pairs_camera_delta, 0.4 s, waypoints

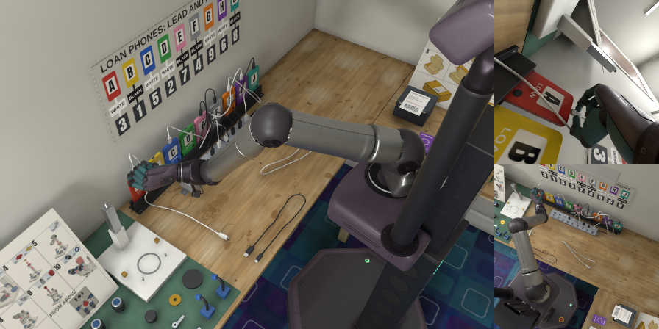R -338 12 1304, -85 -42 31, -52 60 -61, 1, tips 16 35 107, 19 57 108, 7 45 63, -10 43 56, -22 41 51. Base. Camera 1168, 0 -65 -76

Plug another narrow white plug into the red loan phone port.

position x=+1 y=+5 z=+3 rotation rx=+1.4 ry=+1.7 rz=+0.5 grip=-1 thumb thumb_x=+4 thumb_y=+19 thumb_z=-12 index index_x=+4 index_y=-18 index_z=-12 middle middle_x=+0 middle_y=+0 middle_z=+0 ring ring_x=+0 ring_y=+0 ring_z=+0 little little_x=+0 little_y=+0 little_z=+0 | base forward=+0 left=+0 turn_left=+0.0
